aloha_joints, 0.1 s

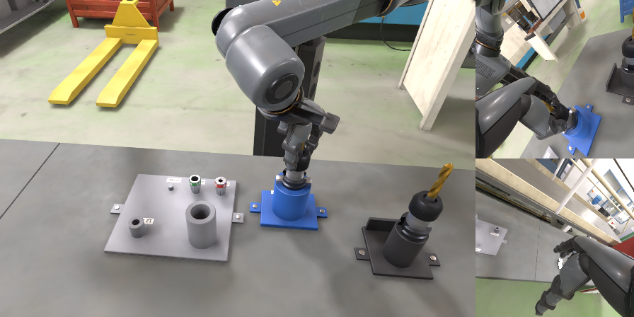R joints 61 72 -21 99 -108 96 -148, 560 -231 343, 0 0 -100, 100 0 0, 96, tips 17 -13 122, 29 106 124, 6 107 125, -18 107 121. L joints 91 53 -90 68 122 -115 -153, 573 286 150, 0 -1 -100, 99 -10 0, 33, tips 20 -23 123, 26 -73 124, 6 -71 124, -14 -43 56. Torso joints 672. Base. Camera 1011 412 519, -66 -37 -65, -50 87 2
[1.584, 0.932, -1.569, 1.180, 2.126, -2.013, -2.670, 0.34, 0.020, -0.023, 0.123, 0.026, -0.073, 0.124, 0.006, -0.071, 0.124, -0.014, -0.043, 0.056, 1.071, 1.257, -0.366, 1.735, -1.887, 1.669, -2.576, 1.00, 0.017, -0.013, 0.122, 0.029, 0.106, 0.124, 0.006, 0.107, 0.125, -0.018, 0.107, 0.121, 0.672, 0.000, 0.000, 0.000]

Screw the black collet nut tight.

[1.597, 0.927, -1.593, 1.210, 2.081, -2.020, -2.760, 0.19, 0.016, -0.055, 0.111, 0.025, -0.055, 0.120, 0.006, -0.055, 0.118, -0.013, -0.043, 0.057, 1.070, 1.257, -0.367, 1.736, -1.888, 1.668, -2.575, 1.00, 0.017, -0.013, 0.122, 0.029, 0.106, 0.124, 0.006, 0.107, 0.125, -0.018, 0.107, 0.121, 0.673, 0.000, 0.000, 0.000]
